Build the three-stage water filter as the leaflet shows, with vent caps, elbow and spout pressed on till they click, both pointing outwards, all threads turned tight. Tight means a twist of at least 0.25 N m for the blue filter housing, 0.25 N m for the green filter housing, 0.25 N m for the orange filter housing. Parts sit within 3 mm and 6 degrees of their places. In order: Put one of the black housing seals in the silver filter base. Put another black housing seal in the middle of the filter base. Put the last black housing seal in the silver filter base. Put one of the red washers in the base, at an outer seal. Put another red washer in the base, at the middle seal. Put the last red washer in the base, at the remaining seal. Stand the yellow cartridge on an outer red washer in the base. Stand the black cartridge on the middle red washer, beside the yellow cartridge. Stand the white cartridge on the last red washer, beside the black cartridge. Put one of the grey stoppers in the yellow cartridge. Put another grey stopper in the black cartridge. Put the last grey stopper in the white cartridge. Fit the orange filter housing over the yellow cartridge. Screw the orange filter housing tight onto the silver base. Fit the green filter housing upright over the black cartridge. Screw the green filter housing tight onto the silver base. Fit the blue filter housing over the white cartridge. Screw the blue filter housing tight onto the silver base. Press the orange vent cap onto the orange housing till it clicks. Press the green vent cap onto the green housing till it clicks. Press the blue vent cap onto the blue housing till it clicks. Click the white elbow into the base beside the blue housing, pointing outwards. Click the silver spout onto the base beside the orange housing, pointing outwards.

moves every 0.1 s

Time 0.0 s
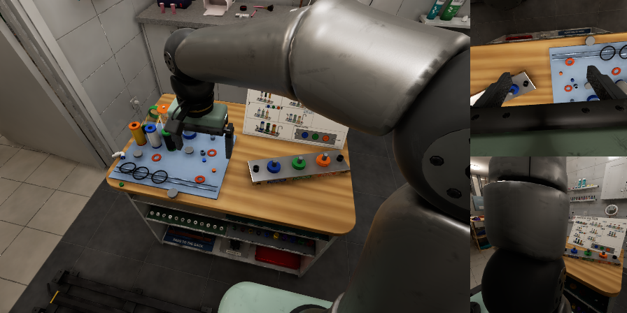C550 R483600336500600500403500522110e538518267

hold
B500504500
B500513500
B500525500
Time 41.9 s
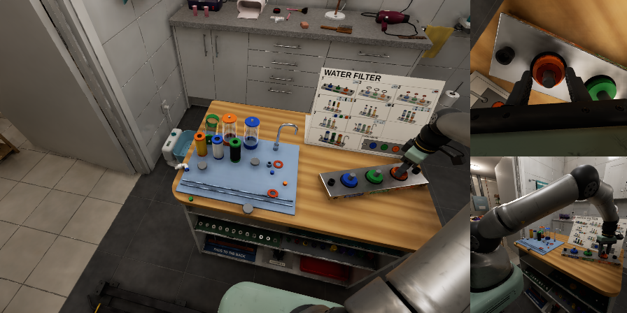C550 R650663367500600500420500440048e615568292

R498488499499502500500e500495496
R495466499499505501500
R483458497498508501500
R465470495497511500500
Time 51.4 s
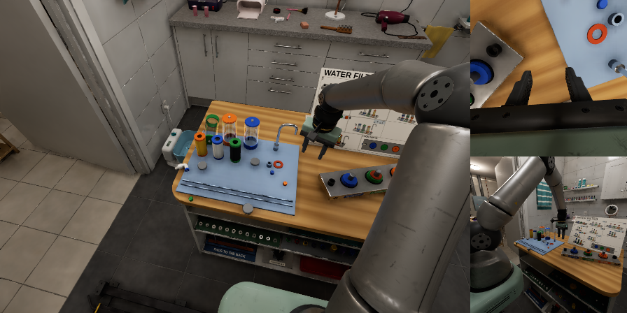C550 R566650377500600500417500555048e571541303

R450505511500507500500
R454510510500507500500
R465524508501508500500
R477536505501508500500
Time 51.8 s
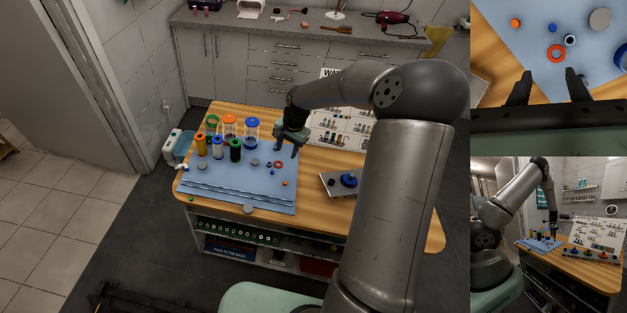C550 R547656382500600500424500565048e561544310

R490525503500505500500
R497508501
hold
hold
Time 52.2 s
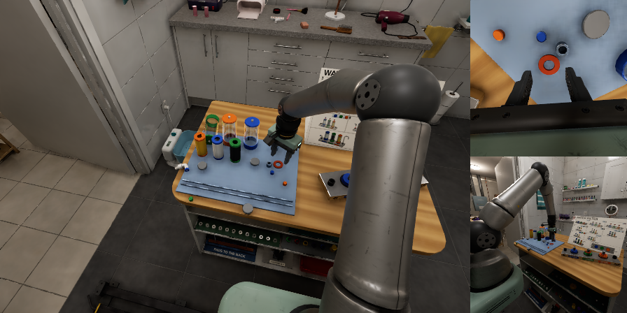C550 R544663382500600500427500568048e559547314

hold
hold
R500512501500500500506
R501523501
R501522501
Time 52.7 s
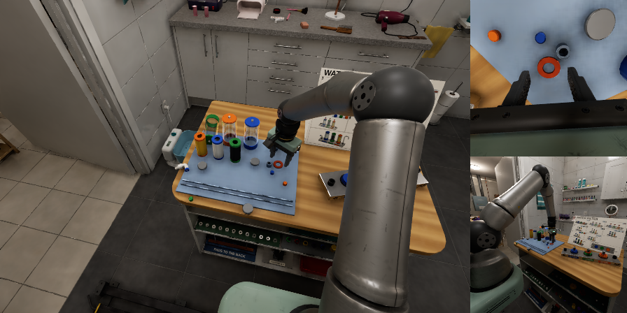C550 R544668382500600500427500568054e559550316

R500515500
R499509500
R500503500
hold
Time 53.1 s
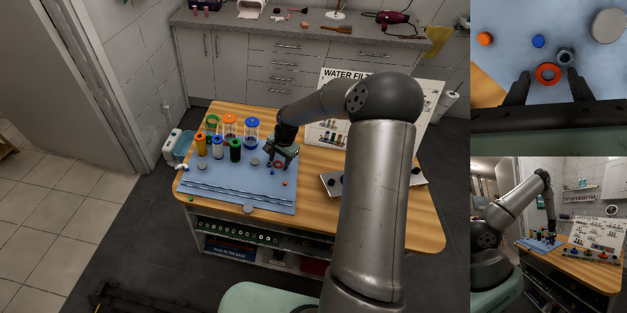C550 R544672383500600500427500568054e559552318

hold
R500500500500500500478
hold
hold
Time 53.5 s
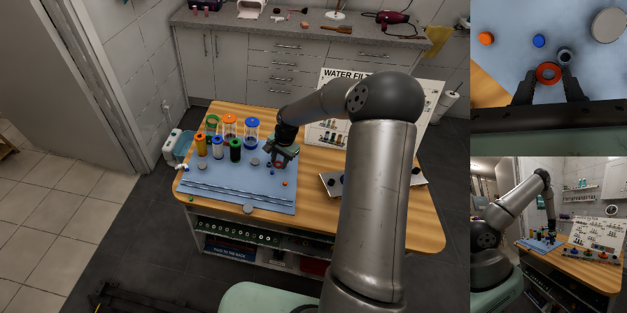C550 R544672383500600500427500568037e559552318

hold
R500497500
R502478499500500500495
R505458498
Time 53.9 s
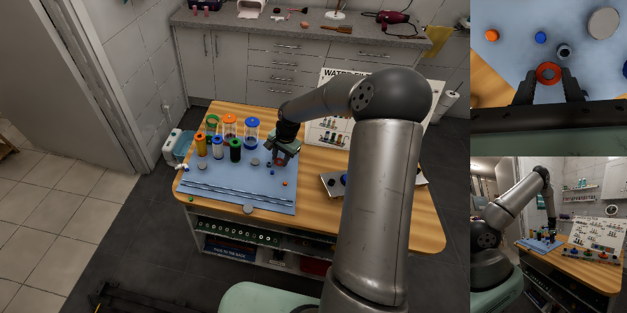C550 R545665382500600500427500568037e559550316

R515453494
R526460490e516479474
R538474486e520484476
R545486483
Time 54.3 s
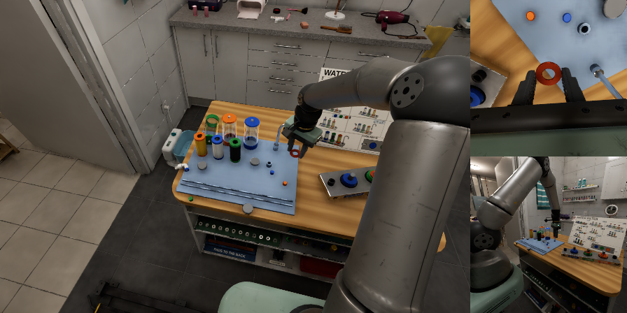C550 R558650377500600500427500568037e565540305

R547494482
R548498481
R549500481
R549500482
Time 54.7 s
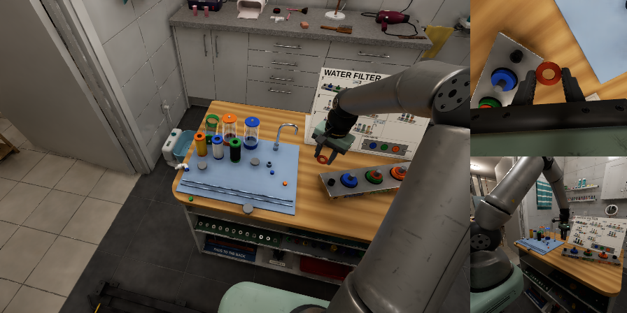C550 R580649369500600500427500568037e573537297

R549499482
R548501482
R543509483e523504491
R535516487e522508496
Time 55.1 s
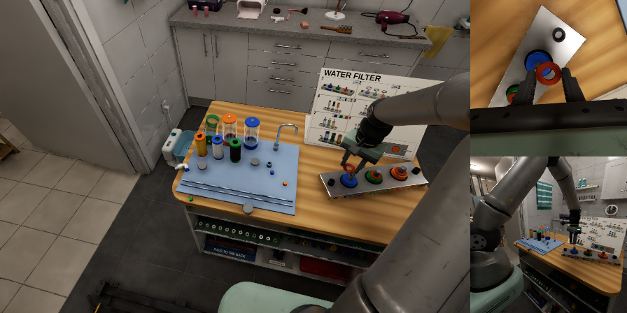C550 R600652361500600500427500568037e582537292

R520512493e512506499
R506504497e503502500
Re499500500
hold
R500501501
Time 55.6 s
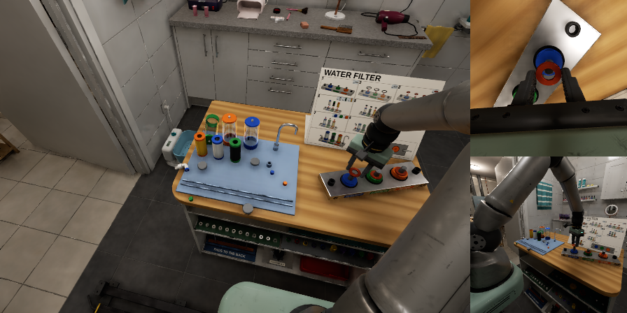C550 R603654360500600500427500568037e585539292

R500507501
R500514500
R500515500
R500513500
